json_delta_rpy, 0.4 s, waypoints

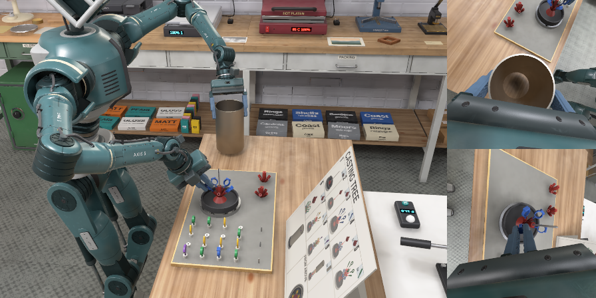R 427 -198 93, 42 41 -81, 79 28 55, 9. L 455 147 148, 14 -54 -83, -96 -26 0, 99. Base. Camera 631 -1253 866, -12 85 -52, 99 13 -2

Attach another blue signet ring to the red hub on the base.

{"right": {"position": {"x": 0.8, "y": 0.0, "z": -4.0}, "rotation": {"roll": 0.5, "pitch": -1.8, "yaw": -0.1}, "grip": 0.06}, "left": {"position": {"x": -0.5, "y": 0.1, "z": 3.1}, "rotation": {"roll": -0.1, "pitch": -0.1, "yaw": 0.0}, "grip": 0.78}, "base": {"forward": -0.1, "left": -0.2, "turn_left": 0.0}}
